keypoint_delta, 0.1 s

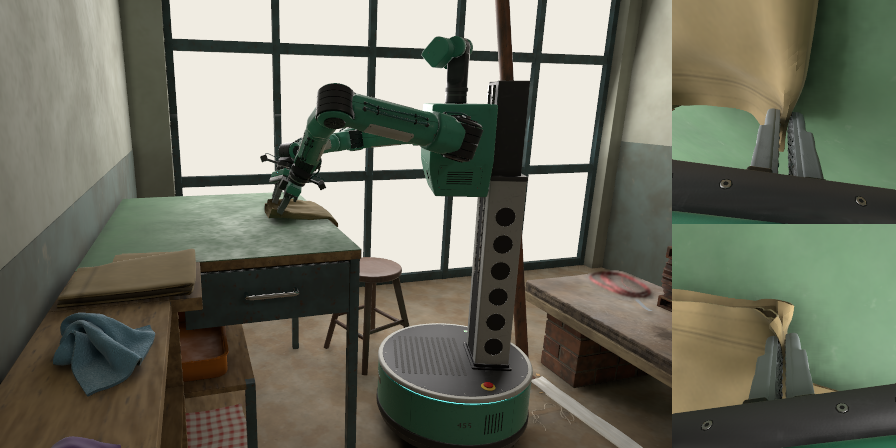R -232 382 1856, -26 86 -44, -55 24 80, 5. L -191 381 1702, -47 86 21, 5 26 -96, 8. Base. Camera 1225, 0 25 97, 100 -1 0

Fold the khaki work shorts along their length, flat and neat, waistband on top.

R494507501498499500502498493 L497507497496495508497497499 B500500500
